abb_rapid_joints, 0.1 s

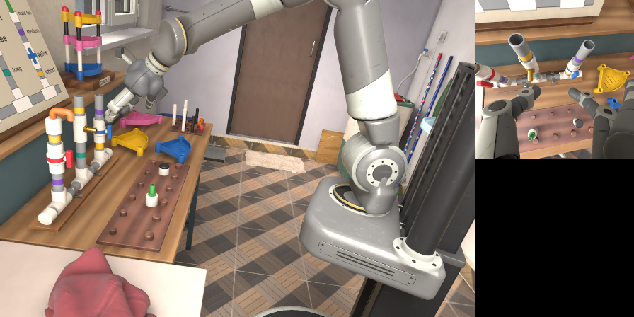R joints -21 19 -19 104 11 28 63, 728 69 220, 57 8 -82, 18 -98 3, 53, tips 0 -39 176, 30 124 157, 0 37 178, -30 124 158. Torso joints 646. Base. Camera 122 792 544, 29 -86 -42, -91 -38 15
MoveAbsJ [-21.1,18.8,-18.9,103.5,11.4,28.3,62.5], vmax, fine, tool0;
g_MoveTo 52.8;
Set_thumb [0.0,-39.1,175.7];
Set_index [30.3,124.0,157.3];
Set_middle [0.0,37.0,177.9];
Set_ring [-30.3,123.7,158.0];
Set_torso [646.2];
Set_base [0.0,0.0,0.0];

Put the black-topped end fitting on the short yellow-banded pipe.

MoveAbsJ [-18.8,18.4,-18.3,109.7,15.2,21.4,63.1], vmax, fine, tool0;
g_MoveTo 53.5;
Set_thumb [0.0,-39.6,175.3];
Set_index [30.3,124.4,156.9];
Set_middle [0.0,36.8,177.4];
Set_ring [-30.3,124.9,157.4];
Set_base [-0.1,0.0,0.0];
